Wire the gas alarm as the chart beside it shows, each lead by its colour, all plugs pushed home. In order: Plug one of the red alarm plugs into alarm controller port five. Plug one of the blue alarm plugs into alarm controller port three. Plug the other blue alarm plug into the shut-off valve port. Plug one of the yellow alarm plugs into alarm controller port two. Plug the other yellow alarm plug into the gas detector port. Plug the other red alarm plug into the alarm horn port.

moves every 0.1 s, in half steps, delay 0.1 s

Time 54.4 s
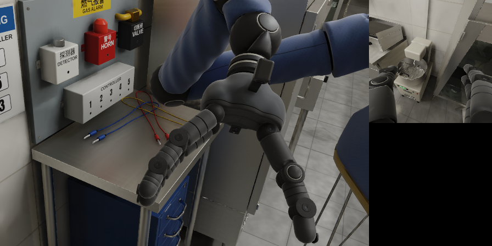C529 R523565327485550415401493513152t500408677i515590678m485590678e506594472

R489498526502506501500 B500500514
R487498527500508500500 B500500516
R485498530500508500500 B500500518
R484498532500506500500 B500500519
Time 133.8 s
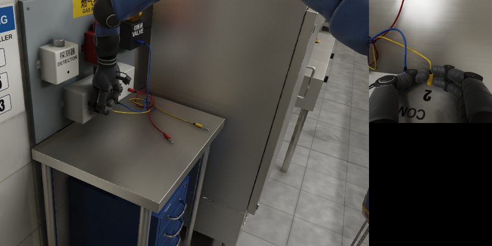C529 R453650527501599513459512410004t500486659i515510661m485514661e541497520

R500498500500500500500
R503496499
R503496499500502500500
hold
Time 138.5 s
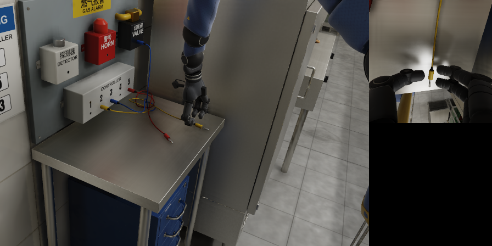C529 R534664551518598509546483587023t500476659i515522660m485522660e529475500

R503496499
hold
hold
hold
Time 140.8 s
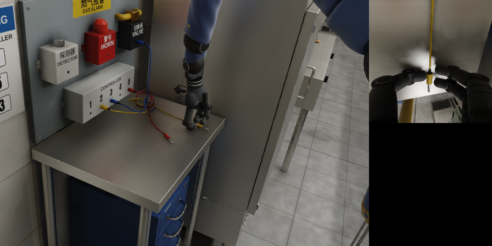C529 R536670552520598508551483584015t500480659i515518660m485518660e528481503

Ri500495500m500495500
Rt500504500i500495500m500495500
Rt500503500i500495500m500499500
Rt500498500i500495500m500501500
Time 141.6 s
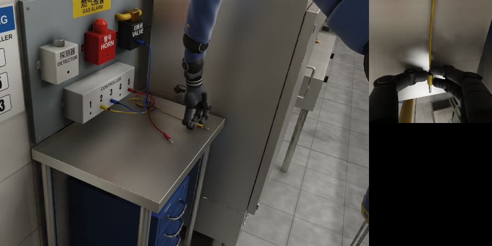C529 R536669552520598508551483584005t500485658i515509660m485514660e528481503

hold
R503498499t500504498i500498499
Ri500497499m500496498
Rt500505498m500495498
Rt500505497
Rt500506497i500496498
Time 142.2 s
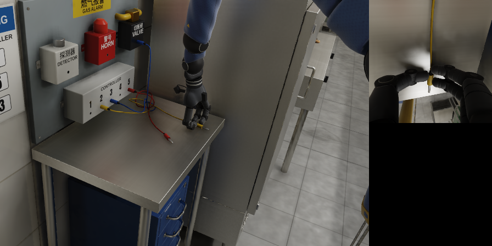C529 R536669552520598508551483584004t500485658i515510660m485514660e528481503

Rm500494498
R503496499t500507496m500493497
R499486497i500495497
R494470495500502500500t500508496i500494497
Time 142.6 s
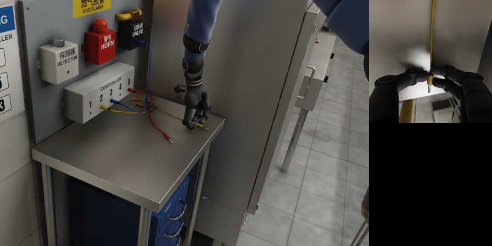C529 R536669552520598508551483584004t500486659i515510660m485514661e528481503

R478452482500508500500m500492496
R460440469500518500500t500509495
R444440461497538501500i500493496m500491495
R439446456495556502500t500510494
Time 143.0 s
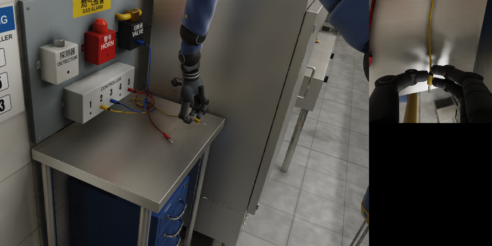C529 R530660549520598507557483580004t500486659i515510660m485514661e530472499

R441454457495566502500i500492496m500490495
R444458461496568503500t500511494
R446460460496568503500
R447458458496568503500t500512493i500491495m500489494
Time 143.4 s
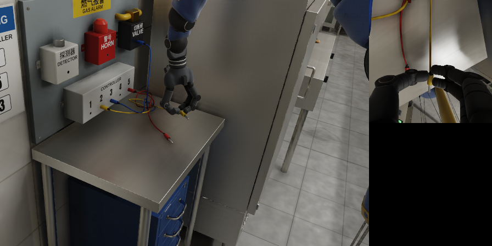C529 R516650539518598496588486545004t500486659i515510660m485514661e538465500

R447458458498568504500
R447460458498568504500t500513492i500490494m500488494
R447460458498568504500
R447460458500568504500
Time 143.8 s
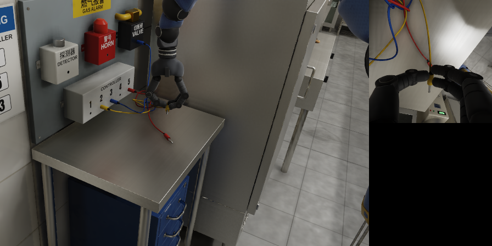C529 R504642530511599487599489495004t500486659i515510660m485514661e550460506

R446460457500568504500t500514491i500489493m500486493
R446460455500568504500
R446460455501568503500t500515490i500488493m500486492
R448460456501568503500
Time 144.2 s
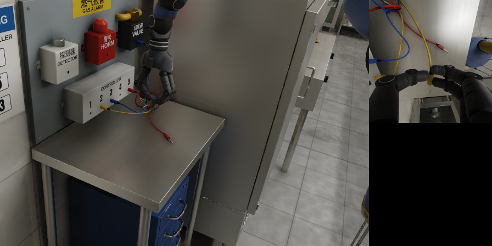C529 R491634521500599485584492446004t500486659i515510660m485514661e561459511

R446460455501568503500
R445460454503568504500t500517489i500487492m500485491
R444460456504568502500
R444462456504568502500
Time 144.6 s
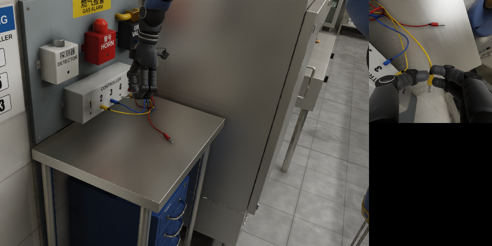C529 R478625511490599489545495411003t500486659i515510660m485514661e567459514

R444462456504568502500t500518488i500486491m500483491
R442462455502568501500
R439460456503566499500
R435460456503564499500
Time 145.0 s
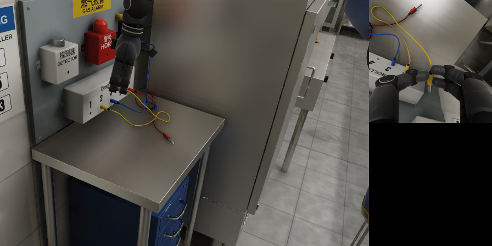C529 R465617502486599498494497400003t500486659i515510660m485514661e565462515

R429460458503550499500
R433464464503532499500
R448474478503516499500
R469484491
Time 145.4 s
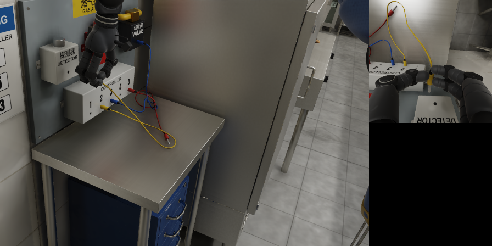C529 R449609494488599505457500410003t500486659i515510660m485514661e553467513

R487490498
hold
R504496500
hold
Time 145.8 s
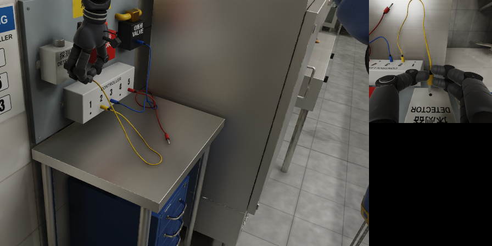C529 R444608493488599506455500411003t500486659i515510660m485514661e550468511

hold
hold
R502496501
R499498502499498502500
R495498502499494502500
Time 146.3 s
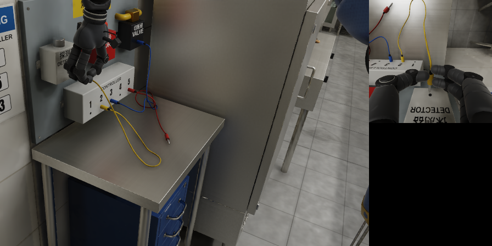C529 R444608493488599506455500411003t500486659i515510660m485514661e550468511

R492498503
R492496503
R494496504
R494496504
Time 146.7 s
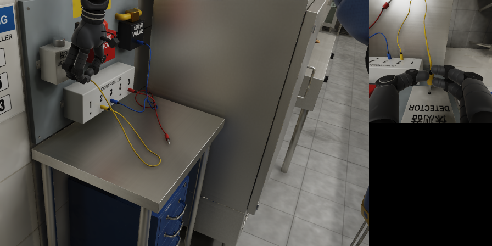C529 R442608494487599506458500409003t500486659i515510660m485514661e549469511

R494496504
R494496504
R493498505
R491498504
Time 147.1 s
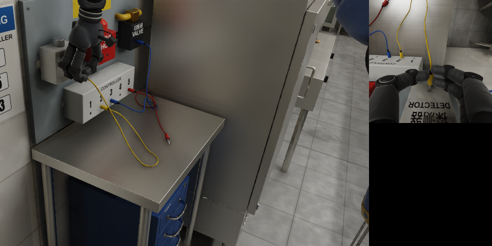C529 R440608495487599506458500409003t500486659i515510660m485515661e548469511

R491496504
R490496506
R490498506
R491498504
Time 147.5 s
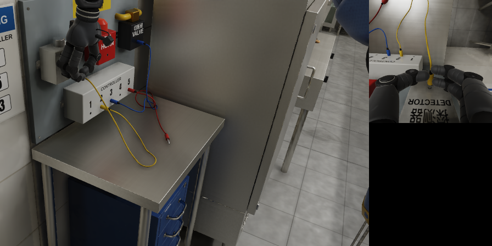C529 R438608496487599506458500409003t500486659i515510661m485515661e546470511

R488496505
R485496508
R482498509
R483498507
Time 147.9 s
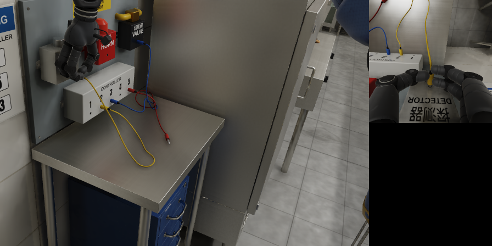C529 R436608496487599505458500409003t500486659i515510660m485515661e545471510

R486496506
R486498506
R483498507
R479496510
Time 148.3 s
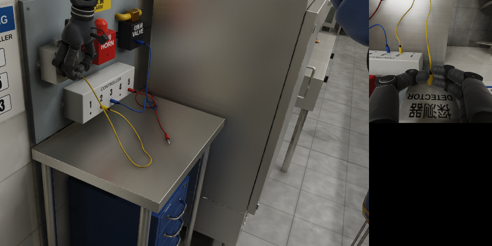C529 R435608497487599506458500409003t500486659i515510660m485515661e544472510

R500500500500500500500
R503498499
hold
hold
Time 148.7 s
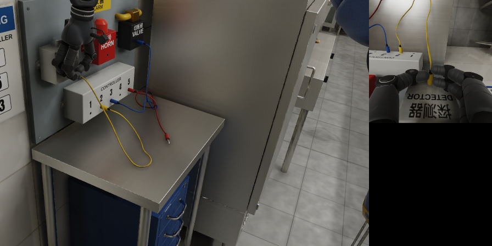C529 R434608497488599505458500409003t500486659i515510660m485515661e544472510

hold
R500498500
R500498500501500503500
R503496499
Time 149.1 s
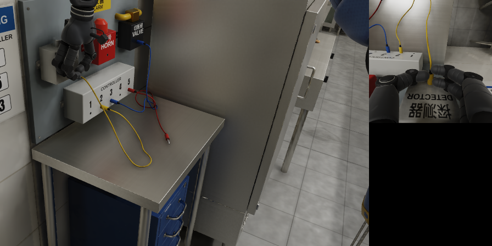C529 R434608497487599506458500409003t500486659i515510660m485515661e544472510

hold
R505496498
hold
hold
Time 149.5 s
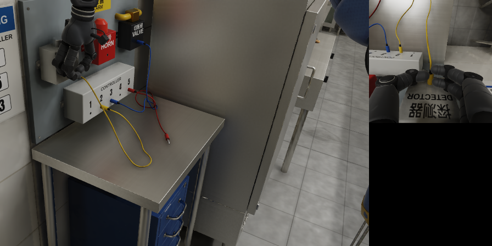C529 R434608497487599506458500409003t500486659i515510660m485514662e545472510

Rt500517488i500487492m500484490
R505494498t500509493i500495495m500491494
Rt500497498i500506499m500502498
R505492498t500491500i500512500m500507499
R505482498t500489500i500513501m500508499
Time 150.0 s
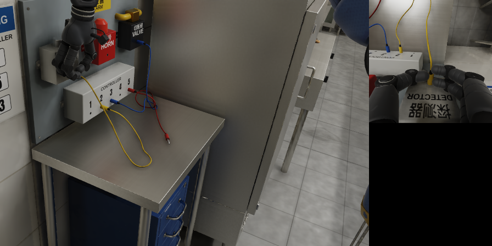C529 R435608497487599506458500409006t500485658i515512659m485515660e545471510

R507468499500500500500t500492501i500508501
R521448495500494500500t500497500m500503500
R538438492500484500500
R559472503500468500500t500501500
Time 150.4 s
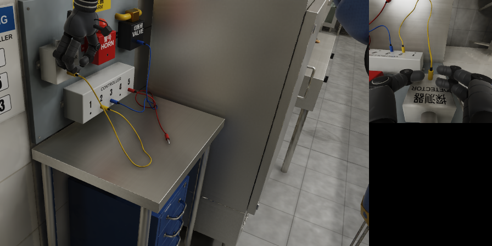C529 R437600496486599506461500408024t500476659i515522660m485522660e548467510

R573518519500450500500
R575546529499442497500
R569552532499440497500
R564554532500438500500e519496507
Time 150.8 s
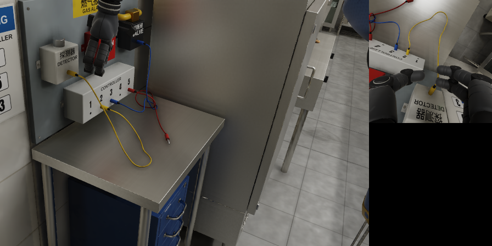C529 R452604500486599500498500400023t500477659i515522660m485522660e559461512

R563552530500438500500
R563550530500438500500
R563552530500438500500
R563554531500438500500
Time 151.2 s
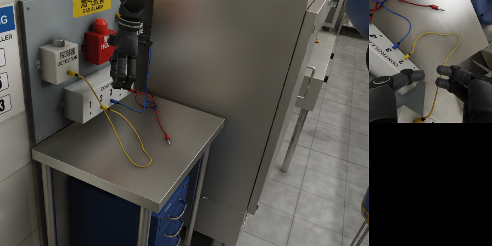C529 R466617507488599494545500411023t500477659i515522660m485522660e564459513

R562556533500438500500
R561556531500438500500
R559556530502438501500
R559556530502438501500
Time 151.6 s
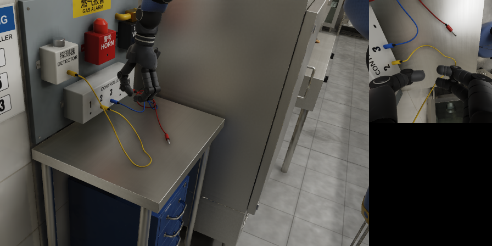C529 R479630514493599489581500442023t500477659i515522660m485522660e563460513

R559556530500438500500
R559556530502438501500
R557558529502438501500
R558562527502440501500
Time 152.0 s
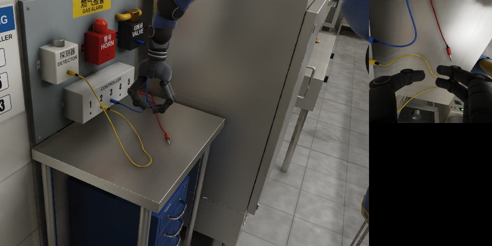C529 R492643520498599487599500487023t500477659i515522660m485522660e556462511

R558564527502444501500
R555566523502458501500
R548562520500472500500
R532548512500486500500
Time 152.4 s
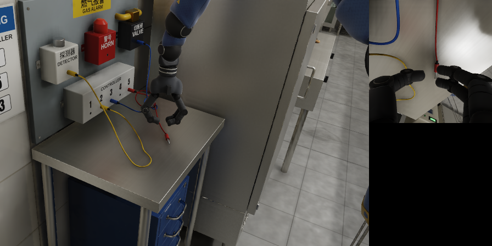C529 R504658526503599488597500524023t500477659i515522660m485522660e548469511

R515530505
R506512501
R503500499
hold
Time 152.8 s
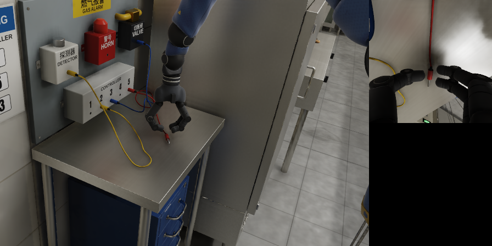C529 R507665527504599488596500527023t500477659i515522660m485522660e545475512

hold
R501498498t500503500i500497500m500496500
R501502498502498501500t500504499i500497499m500497499
R502506496502496501500t500502500i500497500m500497500
R503508495t500504498i500496499m500497499
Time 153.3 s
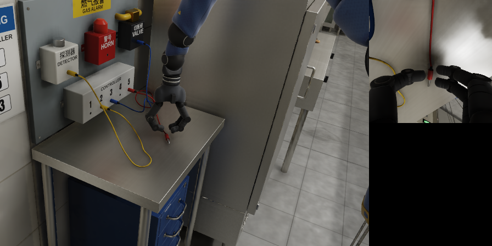C529 R507665527503599488596500528018t500479658i515520660m485520660e544475512

R502508496500498500500t500500499i500499500m500499500
R503508499t500505497i500496498m500496498
R504508497t500499502i500501501m500500501
R504508497t500498502i500501501m500501501
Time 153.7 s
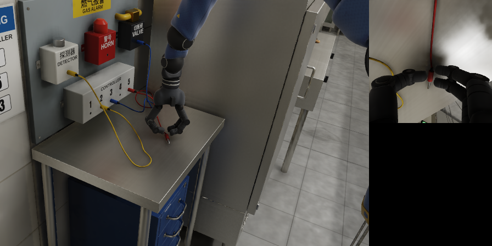C529 R507667526504599489595500530013t500482657i515517659m485518659e543477513

R501508498t500497502
R501508498
R504508497
R504508497
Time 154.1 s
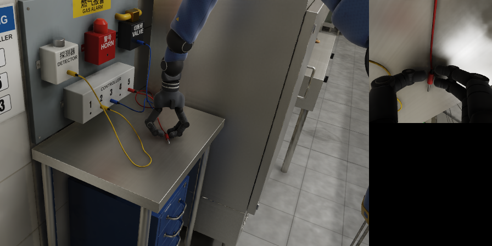C529 R507670526504599489595500530016t500480659i515518660m485518660e542479513

R502508496
R501496498
Ri500502502
hold
